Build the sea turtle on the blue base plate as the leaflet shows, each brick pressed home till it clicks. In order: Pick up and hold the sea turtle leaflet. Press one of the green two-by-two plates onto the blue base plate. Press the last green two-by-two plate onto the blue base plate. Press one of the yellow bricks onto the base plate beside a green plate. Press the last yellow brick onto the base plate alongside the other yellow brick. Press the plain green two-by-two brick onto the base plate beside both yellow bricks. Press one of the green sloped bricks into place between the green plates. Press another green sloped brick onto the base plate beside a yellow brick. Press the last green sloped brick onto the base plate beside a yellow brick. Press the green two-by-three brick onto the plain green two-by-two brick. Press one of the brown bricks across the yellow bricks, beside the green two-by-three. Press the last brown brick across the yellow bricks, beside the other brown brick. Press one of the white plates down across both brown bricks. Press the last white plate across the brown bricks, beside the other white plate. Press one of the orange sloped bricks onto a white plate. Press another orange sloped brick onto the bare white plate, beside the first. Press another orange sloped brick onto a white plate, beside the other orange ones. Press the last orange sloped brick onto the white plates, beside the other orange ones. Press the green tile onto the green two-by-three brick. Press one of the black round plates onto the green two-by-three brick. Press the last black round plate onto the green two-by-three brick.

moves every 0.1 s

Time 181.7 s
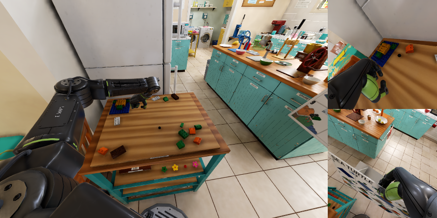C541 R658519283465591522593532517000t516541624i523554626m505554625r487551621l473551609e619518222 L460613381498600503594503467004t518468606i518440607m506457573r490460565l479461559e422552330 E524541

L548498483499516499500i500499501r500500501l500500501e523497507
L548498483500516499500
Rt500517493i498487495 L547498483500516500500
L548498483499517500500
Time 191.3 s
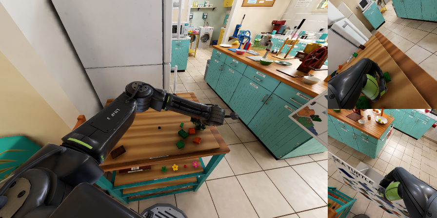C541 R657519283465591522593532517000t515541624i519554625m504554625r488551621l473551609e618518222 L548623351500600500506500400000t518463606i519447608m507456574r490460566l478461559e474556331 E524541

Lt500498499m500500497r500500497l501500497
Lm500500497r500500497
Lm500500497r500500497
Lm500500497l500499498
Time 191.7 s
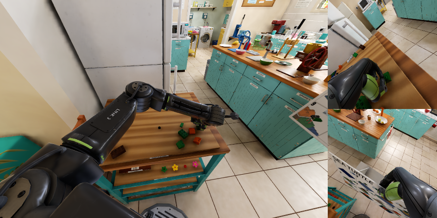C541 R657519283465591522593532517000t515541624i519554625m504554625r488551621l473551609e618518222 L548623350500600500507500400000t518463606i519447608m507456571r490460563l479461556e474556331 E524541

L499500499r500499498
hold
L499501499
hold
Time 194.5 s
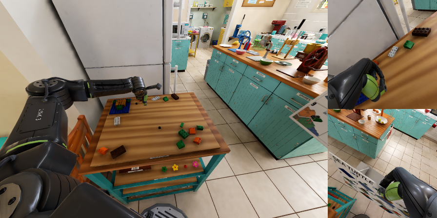C541 R658518283465591522593532517000t515540624i519554625m504554625r487551621l473551609e619518222 L465613393501600500515500401000t518461605i519449607m507456568r490459560l479459554e406550323 E524541

L452497522500499499500
L453496523500499499500e488501492
L453496523500498500500t500498500e492500494
L453496523e495499496
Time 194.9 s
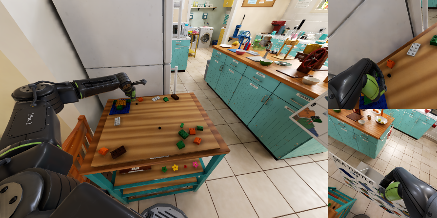C541 R658519283465591522593532517000t515540624i519554625m504554625r487551621l473551609e619518222 L445612403501600500517499401000t518461606i519449607m507456568r490459561l479459555e401551319 E524541

L452497522501498500500i500502499
L453495522
L457497520
L463499518500499500500
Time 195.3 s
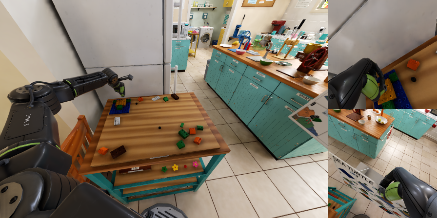C541 R658518283465591522593532517000t515540624i519554625m504554625r487551621l473551609e619518222 L427611412502600500519500402000t517461606i519449607m507456568r490459561l479459555e400552318 E524541

L474502512
L487506506
L495506502
hold
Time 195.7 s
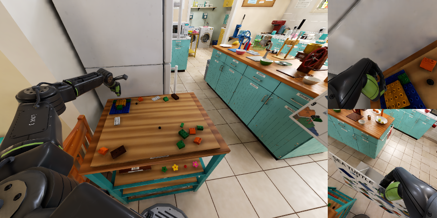C541 R658519283465591522593532517000t515540624i519554625m504554625r487551621l473551609e619518222 L418613417502600500519499402000t517461606i519449607m507456568r490459561l479459555e401553319 E524541

hold
hold
hold
hold
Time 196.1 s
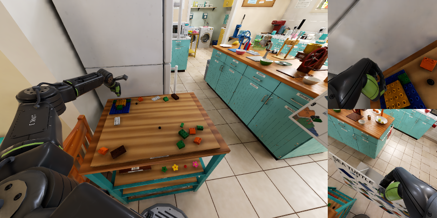C541 R658519283465591522593532517000t515540624i519554625m504554625r487551621l473551609e619518222 L418613417502600500520500402000t517461606i519449607m507456568r490459561l479459555e401553319 E524541

hold
L501499498
hold
hold
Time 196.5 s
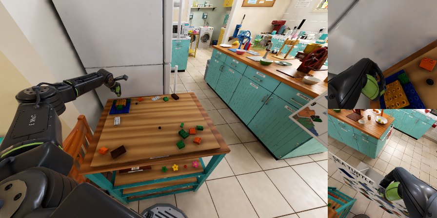C541 R658519283465591522593532517000t515540624i519554625m504554625r487551621l473551609e619518222 L418614417501600500520500402000t517461606i519449607m507456568r490459561l479459555e401553319 E524541

hold
L509498495500498500500t500500499i500500499m500500501
L521497489501496500500t500506502i499493501m500500502r500500502l500500501
L534495483501493499500t500511501i498485501r500501505l500500502e500492500
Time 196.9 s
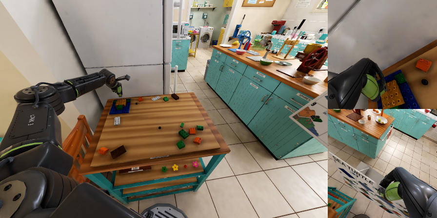C541 R658518283465591522593532517000t515540624i519554625m504554625r487551621l473551609e619518222 L422613415501600501522500403000t517462606i519447607m507456569r490459561l478459555e401553319 E524541

L543494479500489499500t500511500i498484500m500500502
L547493478500488499500t500509501m500500502r500501503l500500502
L548495477501488498500t500504500m499500504
L548495477501488498500i500499500
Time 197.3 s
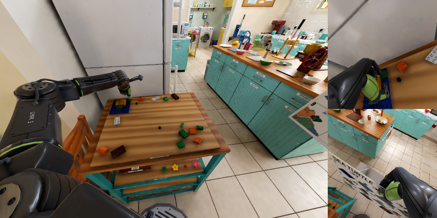C541 R658518283465591522593532517000t515540624i519554625m504554625r487551621l473551609e619518223 L439611407503600502536501407014t517474607i517432607m507456571r490460566l478459558e403550320 E524541

L547495477500488498500l500501501e521492513
L547494477500488498500i500501500m500500501
L547494477500489499500
L547495477500489499500l501501501
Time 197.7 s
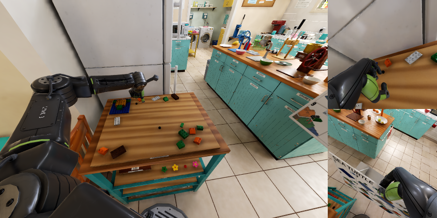C541 R658519283465591522593532517000t515540624i519554625m504554625r487551621l473551609e619518222 L462609396505600504554501416015t517474607i517432607m506457574r490460566l478460559e413548326 E524541

L547495477500489498500
L547495477500489498500e538495514
L546495478501488499500
Rt502517493r500499500 L547494478501488499500
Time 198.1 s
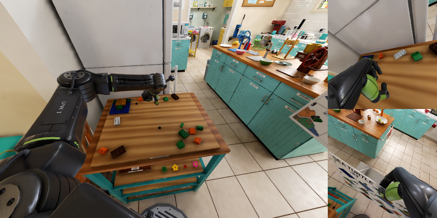C541 R658519283465591522593532517000t515540624i519554625m504554625r487551621l473551609e619518222 L483607387506600506568501426015t517474607i517432607m506457574r490460566l479461560e428546332 E524541

L546495477500489499500
L546494477501489499500e548499506
L546495477501489499500e550499503
L547494477501489499500e551498499
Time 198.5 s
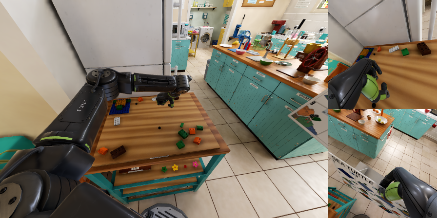C541 R658519283465591522593532517000t515541624i519554625m504554625r487552622l473551609e618518222 L504605377506599509579501439015t517474607i517432607m506457574r490460566l479461560e448546335 E524541

L547495477501489499500e555495495
L546494478501489499500e555495491
L545494478501488499500e554499487
L544495478501488499500
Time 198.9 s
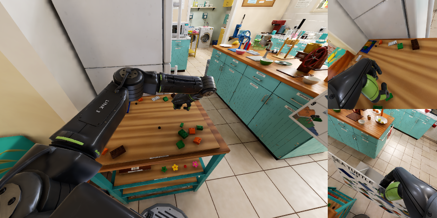C541 R658519283465591522593532517000t515541624i519554625m504554625r487552621l473551609e618518222 L522603368505599511587501451015t517474607i517432607m506457574r490460566l479461560e471544331 E524541

L541495480501489499500
L533496484501492499500
Rr501497499 L523497488501495499500
L511498493
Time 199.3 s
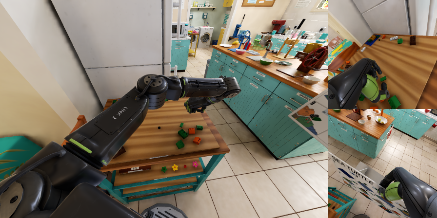C541 R657519283465591522593532517000t515540624i519554625m504554625r487551621l473551609e618518222 L539602360504599513594501465015t517474607i517432607m506457574r490460566l479461560e488547324 E524541

hold
hold
hold
hold
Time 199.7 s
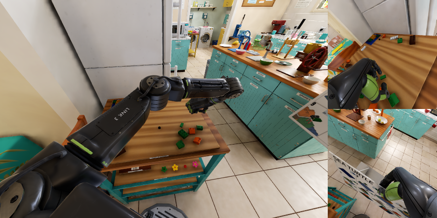C541 R657519283465591522593532517000t515540624i519554625m504554625r488551621l473551609e618518222 L540602360504599514594500466015t517474607i517432607m506457574r490460566l479461560e489547323 E524541

L499499499
B500497502
B499489508
B499477517
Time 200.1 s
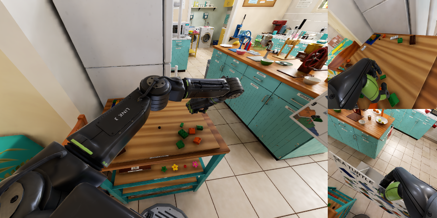C541 R658518283465591522593531517000t515540624i519554625m504554625r488551621l473551609e619518222 L541602360505599514594500466015t517474607i517432607m506457574r490460566l479461560e491547322 E524541

B499466526
B499457532
B499452535
B499451536
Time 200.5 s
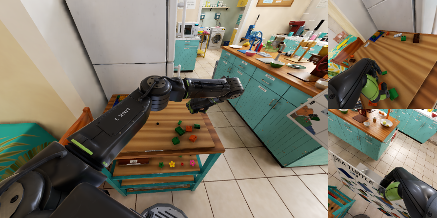C541 R658519283465591522593532517000t515541624i519554625m504554625r488551621l473551609e618518222 L541602360504599514594501465015t517474607i517432607m506457574r490460566l479461560e490547323 E524541

B499452536
B499457533
B499465527
B499475519
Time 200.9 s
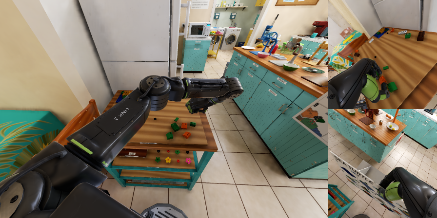C541 R657519284465591522593532517000t515540624i519554625m504554625r488551621l473551609e617518223 L540602360504599514594501465015t517474607i517432607m506457574r490460566l479461560e488547324 E524541

B499486510
hold
hold
hold
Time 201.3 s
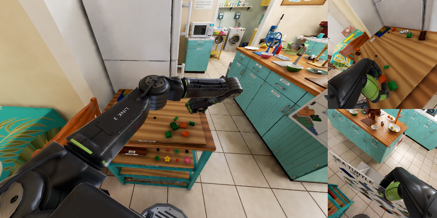C541 R657518284465591522593531517000t515540624i519554625m504554625r488551621l473551609e617518223 L540602360505599514594500466015t517474607i517432607m506457574r490460566l479461560e488547324 E524541

hold
hold
hold
hold
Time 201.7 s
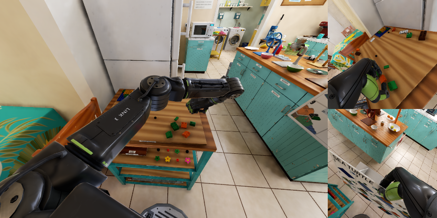C541 R658519283465591522593532517000t515540624i519554625m504554625r488551621l473551609e618518222 L541602360504599514594501465015t517474607i517432607m506457574r490460566l479461560e489547323 E524541

hold
hold
R498498499 L496507497
L494516495
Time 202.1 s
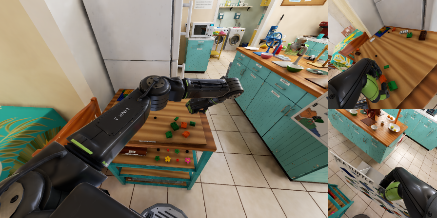C541 R657519283465591522593532517000t515540624i519554625m504554625r488551621l473551609e618518222 L540602360505599514594500466015t517474607i517432607m506457574r490460566l479461560e489548323 E524541

L495523496
L497524498500500499500
L498520499e501516501
L498512500e502514499
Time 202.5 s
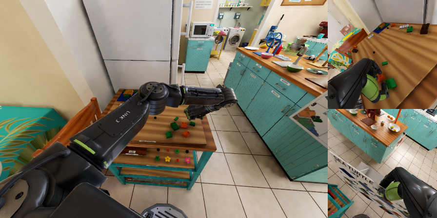C541 R658519283465591522593532517000t515540624i519554625m504554625r488551621l473551609e618518222 L539613358505599513594500465015t517474607i517432607m506457574r490460566l479461560e488554324 E524541

L498505500e503510499
Le503503499
hold
L498498499500500500500
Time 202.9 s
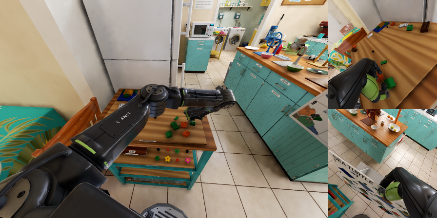C541 R658518283465591522593532517000t515540624i519554625m504554625r488551621l473551609e618517223 L539614359505599513594500466015t517474607i517432607m506457574r490460566l479461560e488555325 E524541

hold
hold
hold
hold
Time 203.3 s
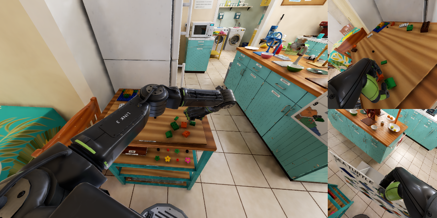C541 R658518283465591522593532517000t515540624i519554625m504554625r488551621l473551609e618517223 L539614359505599513594500466015t517474607i517432607m506457574r490460566l479461560e488555325 E524541

hold
L499503499
L501508498
L501513498500499500500
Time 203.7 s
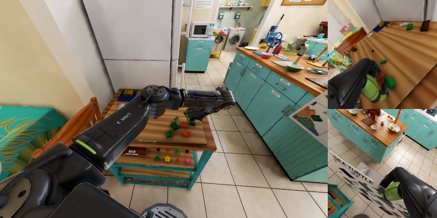C541 R658518283465591522593532517000t515540624i519554625m504554625r488551621l473551609e618517223 L539616358505599513594500466015t517474607i517432607m506457574r490460566l479461560e488556324 E524541

L501514498
L500514498
L499511499
L498507500
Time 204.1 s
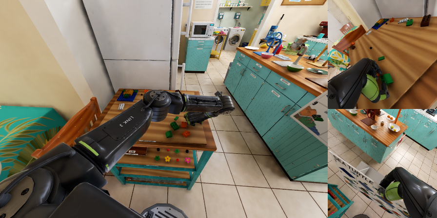C541 R658518283465591522593532517000t515540624i519554625m504554625r488551621l473551609e618517223 L540622358505599513594500466015t517474607i517432607m506457574r490460566l479461560e490560323 E524541

L498503500
hold
hold
hold
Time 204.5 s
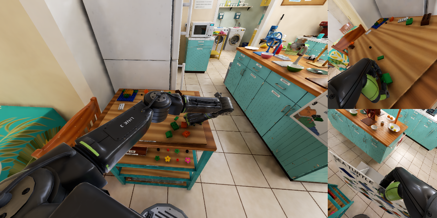C541 R658518283465591522593532517000t515540624i519554625m504554625r488551621l473551609e618517223 L540623358505599513594500466015t517474607i517432607m506457574r490460566l479461560e490561323 E524541

Lt500495500i500505501
L498499499
Li501505500
Lt500502499i500501499
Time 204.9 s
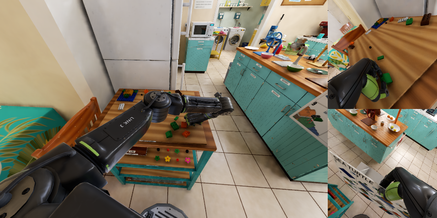C541 R658518283465591522593532517000t515540624i519554625m504554625r488551621l473551609e618517223 L540623358505599513594500466010t517471607i517435609m506457574r490460566l479461560e490561323 E524541

Lt500499498i501503498m500500499r500499499l500500499
Lt500497498i501505498m500500497r500500497l500500497
Ll501500497
Ri501487495m499497499r500497498 L499500499t500496499i500505498m500500497r500500497
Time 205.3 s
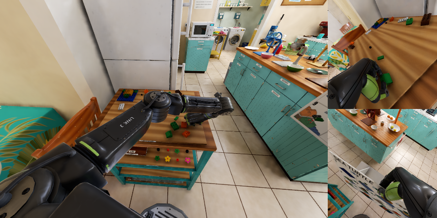C541 R658518283465591522593532517000t515540624i519554625m504554625r488551621l473551609e618517223 L540623358505599513594500466010t517472606i518436608m506457572r490460564l479461558e490561323 E524541

Lm500500497r500500497l501499497
L498501499t500497499i500504498m500500497r500500497
Ri499488495m500499499r500499499 Li501505498m500500497r500500497l500500498
Lt501496498m500500497l500500498
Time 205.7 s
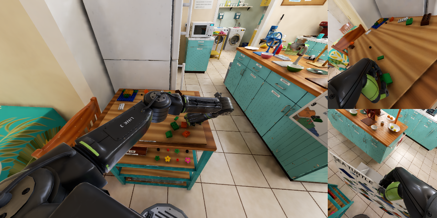C541 R658518283465591522593532517000t516540624i521554626m503553625r487550621l473551609e618517223 L540623358505599513594500466010t517472607i518436608m506457568r491460560l479460554e490561323 E524541

Lm500500497r500499498
Lm500500497l500499498
Lt500496498m500499498r499499498
Lm500499498r499499498l500499499
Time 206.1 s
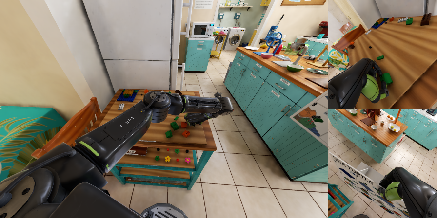C541 R658518283465591522593532517000t515541624i520554626m503554625r487551621l473551609e618517223 L540623358505599513594500466010t517472607i518436608m506456564r490459558l479460552e490561323 E524541

Ri500486494m501498499
L498496500
L498487500r500498499l500499499
Ri499488495m500497499 L498477498500500499500t500497498
